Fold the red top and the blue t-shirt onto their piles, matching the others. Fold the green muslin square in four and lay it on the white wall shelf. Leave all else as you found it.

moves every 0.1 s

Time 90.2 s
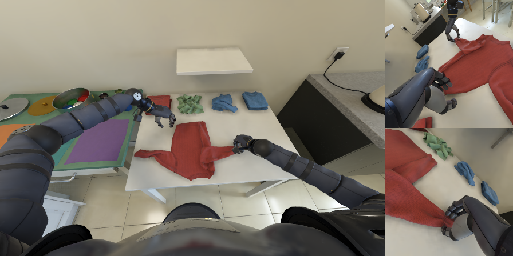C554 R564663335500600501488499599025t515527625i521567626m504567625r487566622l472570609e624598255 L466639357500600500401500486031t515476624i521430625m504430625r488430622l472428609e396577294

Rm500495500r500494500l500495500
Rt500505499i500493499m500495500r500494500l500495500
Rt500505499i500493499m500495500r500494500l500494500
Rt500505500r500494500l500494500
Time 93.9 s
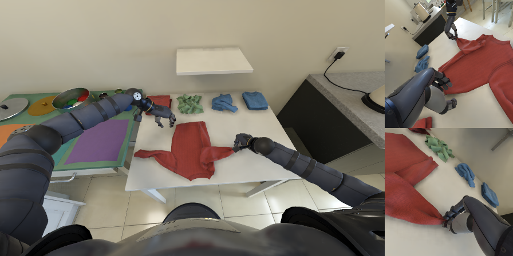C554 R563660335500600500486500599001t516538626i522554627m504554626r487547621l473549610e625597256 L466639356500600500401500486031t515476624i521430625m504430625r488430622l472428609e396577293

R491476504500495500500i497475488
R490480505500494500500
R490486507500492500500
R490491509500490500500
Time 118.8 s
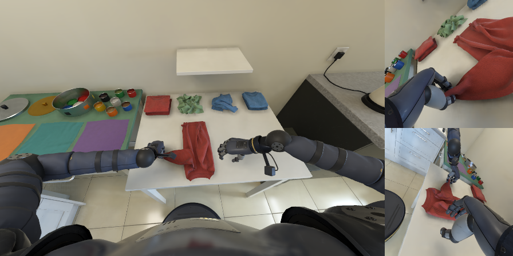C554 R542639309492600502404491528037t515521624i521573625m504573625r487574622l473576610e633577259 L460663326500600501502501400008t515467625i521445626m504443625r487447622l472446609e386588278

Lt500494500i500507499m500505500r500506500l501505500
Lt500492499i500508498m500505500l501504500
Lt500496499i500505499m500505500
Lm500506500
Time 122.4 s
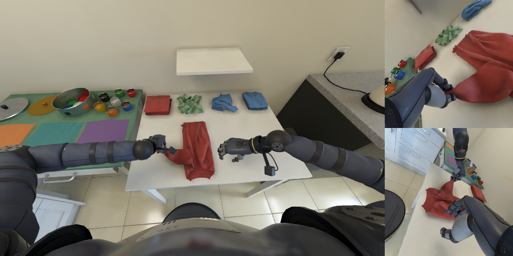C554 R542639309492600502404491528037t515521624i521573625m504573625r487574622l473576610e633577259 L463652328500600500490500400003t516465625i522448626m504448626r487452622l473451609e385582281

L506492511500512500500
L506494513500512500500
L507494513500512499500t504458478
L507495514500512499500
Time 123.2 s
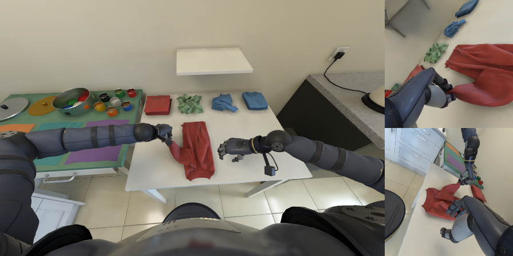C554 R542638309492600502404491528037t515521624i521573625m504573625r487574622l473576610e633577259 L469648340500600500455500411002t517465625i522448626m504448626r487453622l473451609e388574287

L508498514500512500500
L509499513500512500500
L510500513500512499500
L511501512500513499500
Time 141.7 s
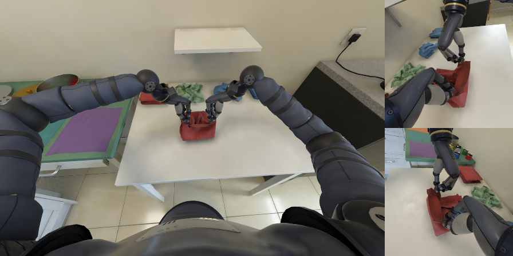C554 R522609344491594466420513558000t515539625i521551626m504550627r487547621l473549609e603588298 L493609342513594468428487431000t513455623i522447626m504445624r487452621l472450609e400559301

R499506526493500499500 L498506525492499500500e517503510
R499508526492500499500 L498508525493499500500e517506509
R498510524492500499500 L498510525493500499500e520509510
R498511523493501500500 L498511524492500499500
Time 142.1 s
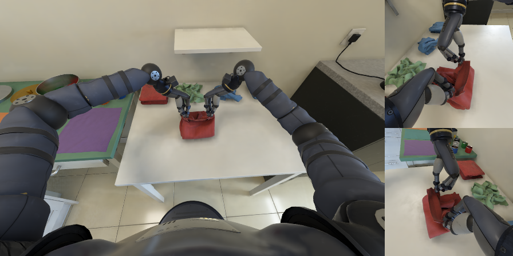C554 R522612354493590457420521556000t515539625i521551626m504550627r487547621l473549609e593586305 L492612351514590459429480433000t513455623i522447626m504445624r487452621l472450609e408561305

R499511522493501500500 L498512522492500500500
R499513521493500499500 L499513520493500500500
R498514520493500499500 L499514519494500500500
R498516519494500499500 L499517519494500500500
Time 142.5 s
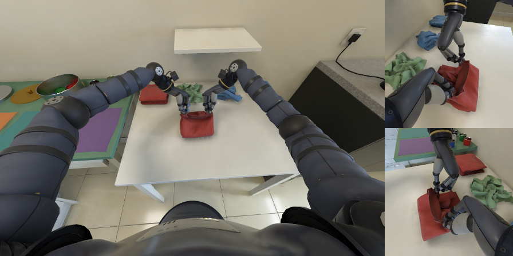C554 R521618364493584446420528554000t515538625i521551626m504550627r487547621l473549609e583584311 L492618361514584447428472436000t513455623i522447626m504445624r487452621l472450609e418565309

R499517517494500499500 L499518518493500499500
R499519516494500499500 L499519516494500500500
R499518514495500499500 L499518514495499500500
R499515510496500500500 L499515511496499500500
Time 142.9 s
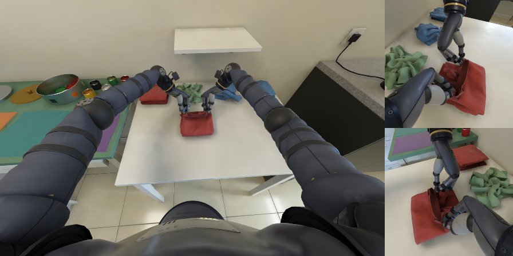C554 R520625370494578438421534550000t515538625i521551626m504550627r487547621l473549609e571581316 L491625368515578440428467439000t513454623i522447626m504445624r487452621l472450609e434569312

R500510506497500500500 L499510506497500500500
R500505503 L500504503
hold
R500500500
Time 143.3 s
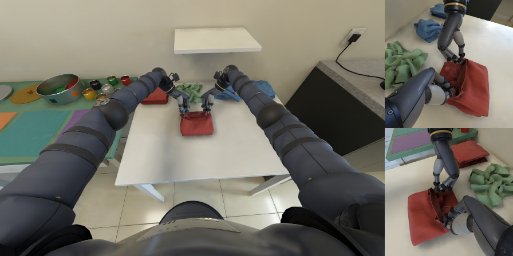C554 R520628372494576436420535549000t515538625i521551626m504550627r487547621l473549609e565579317 L491628369515577437428465440000t513454623i522447626m504445624r487452621l472450609e442570312

L499500500
hold
hold
R500502501 L499502502
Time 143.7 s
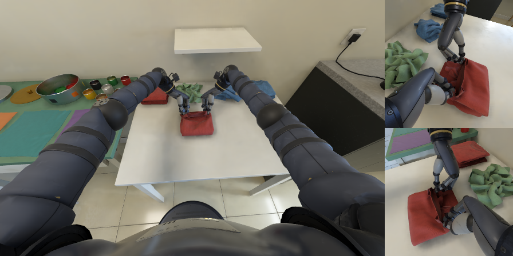C554 R520628372494576436421535550000t515538625i521551626m504550627r487547621l473549609e566579317 L491628369515577438428465440000t513454623i522447626m504445624r487452621l472450609e442570312

R500504503 L499504504
R500505504 L499505504
R501504503 L498505502e542497499
R501502501 Le537496499
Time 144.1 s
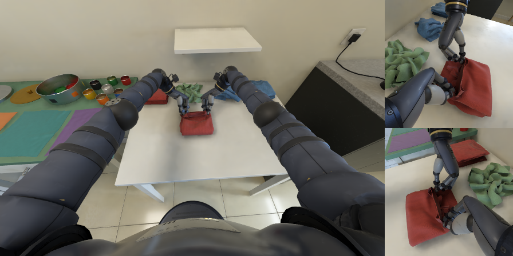C554 R520630373494576436421535550000t515538625i521551626m504550627r487547621l473549609e562577318 L490630371515576437428465440000t513454623i522447626m504445624r487452621l472450609e453570312

R501501500 L501499499500500500500
hold
hold
hold
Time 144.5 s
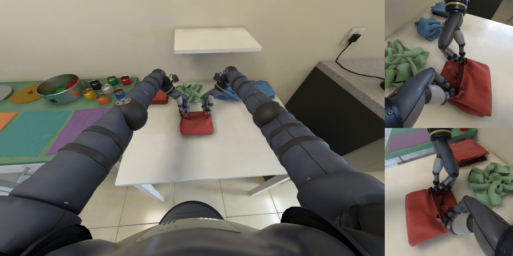C554 R521630373494576436421535550000t515538625i521551626m504550627r487547621l473549609e562577318 L490630371516576437428465440000t513454623i522447626m504445624r487452621l472450609e457569312

hold
Rt505540479i498478490m501487493l500501500 Lt507467481
Rt504528487i499488494m500495495r500505501l499505501 Lt505480489i498514493m500503498r500495501l499495500
Rt501505496i500504499m500508498r500511501l498512501 Lt503502498i499498498m500495500r500489501l499491501
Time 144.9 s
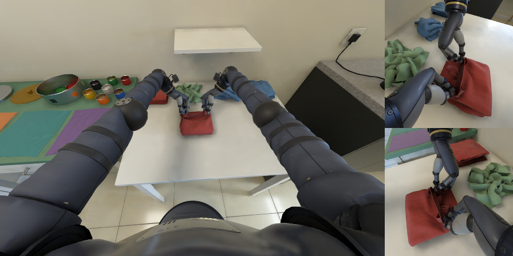C554 R520630373494576436420535550000t514539625i521551626m503550626r487548621l473550609e562577318 L490630371515576437428465440000t513455623i522447626m504444624r487451621l472449609e457569312

Rt501490499i500512500m501513499r500513500l500518500 Lt502516501i499491499m500490501r500486500l500484500
Rt500487500i499513499m501513499r500515500 Lt502519501i499487499m500490501r501490500l500489500
Rt500485501i499514499m501512500r501509500l501507500 Lt502519502i498487500r500491500l501494499
Rt500494501i500506500m500506500r500506500l500503500 Lt500508501i499494500m500498500l501496500
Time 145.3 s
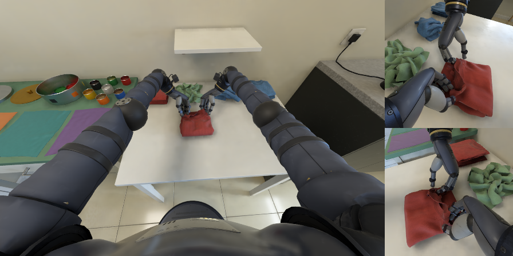C554 R521630373494576436421535550021t515529624i521564625m504565625r487565622l472567609e562577318 L490630371515576437428465440023t515472624i521435625m504434625r488437622l472435609e457569312

Rm500501500l500501500 Lt500501500
Rt500501500r500501500 Li501502500l500497500
Ri500499500 Lt500498500
Rt500501500i500499500
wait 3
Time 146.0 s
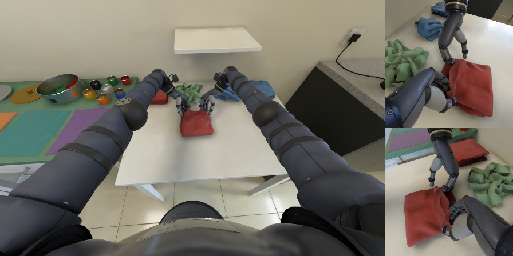C554 R521630373494576436421535550023t515528624i521566625m504566625r488567622l472568609e562577318 L490630371515576437428465440024t515472624i521434625m504434625r487434622l472432609e457569312

R500499501t500499500i500501500m500501500r500501500l500501500 Lt500501500i500498500m500499500r500498500l500499500
R503496505501500500500t500496500i500504500m500504500r500504500l500504500 Lt500504500i500496500m500496500r500496500l500496500
R505493509
R503494507501500500500
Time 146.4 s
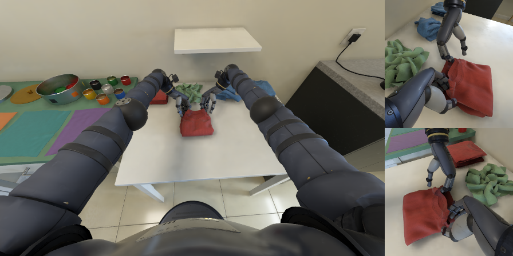C554 R522628376493577437421534550030t515525624i521569625m504569625r488570622l472571609e558574319 L490630371515576437428465440030t515476624i521431625m504430625r487430622l472428609e457569312

hold
Rl500501500
R501500500
hold
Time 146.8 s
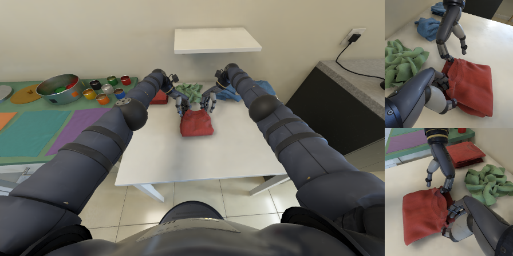C554 R522628376494577437421534550031t515524624i521570625m504570625r488571622l472572609e557572320 L490630371515576437428465440031t515476624i521431625m504430625r487430622l472428609e457569312

hold
hold
hold
R502498502503500500500 L497498504502500501500e473501502
R504496505505500500500 L495496505505500501500e446502502
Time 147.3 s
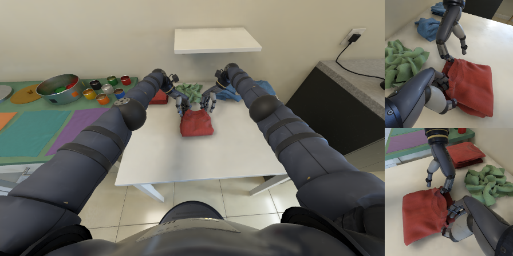C554 R522628376494578437421534550031t515524624i521570625m504570625r488571622l472572609e559573319 L490630371515577438428465440031t515476624i521431625m504430625r487430622l472428609e453569312

R506494507509500501500 L490494504509500500500e439503500
R507492507512500501500 L488491506513500500500
R512492505514501502500 L487490507515499500500
R513492504515501503500 L488490506516499500500
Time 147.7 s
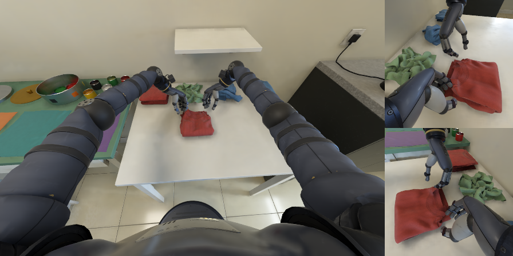C554 R526625380492587452420524556031t515524624i521570625m504570625r488571622l472572609e572579316 L486627375514587452429476434031t515476624i521431625m504430625r487430622l472428609e430570311

R513494502516501503500 L486491504516499499500
R511494501516501503500 L485492503516499498500
R511494501515501503500e532510483 L485493502516499499500
R512494500515501504500 L487493501516499499500
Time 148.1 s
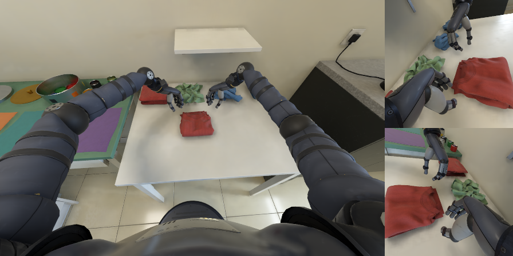C554 R531623382488596474420507560031t515524624i521570625m504570625r488571622l472572609e587584309 L479624377516595475429493429031t515476624i521431625m504430625r487430622l472428609e413569306

R513495499515501504500 L488493499516499498500
R512496497515501504500 L487494497516499498500
R512495496515502504500 L487494495516498498500e470498482
R512496494515502505500 L488495493515498498500e472497482
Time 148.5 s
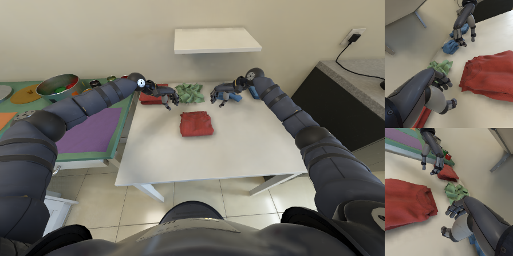C554 R535621382483598494421490561031t515524624i521570625m504570625r488571622l472572609e598589301 L475622377518598496431509429031t515476624i521431625m504430625r487430622l472428609e399569299

R512496493515502505500 L489495492515498498500
R512497493513502504500 L490495493514498498500
R509497494510501503500 L492496494511499498500
R505498495507501502500 L494498495507499498500
